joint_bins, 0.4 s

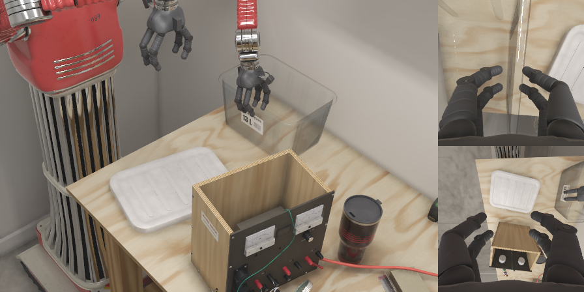R joints 126 6 -99 72 125 -97 -25, 471 33 1399, 0 0 -100, 0 100 0, 76, tips 18 -49 147, 18 42 147, -18 42 147, -18 -42 147. L joints 106 69 -123 112 -101 63 -40, 471 383 1063, 21 2 -98, 7 -100 0, 33, tips 18 26 146, 18 -22 146, -18 -23 147, -18 24 146. Torso joints 605. Camera 1563 -811 2309, -54 52 -66, 67 75 4

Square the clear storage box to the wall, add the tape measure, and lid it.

128 128 128 128 128 128 128 96 128 137 128 128 120 128 128 120 128 128 136 128 128 128 128 128 128 128 128 129 128 137 128 128 118 128 128 118 128 128 138 128 128
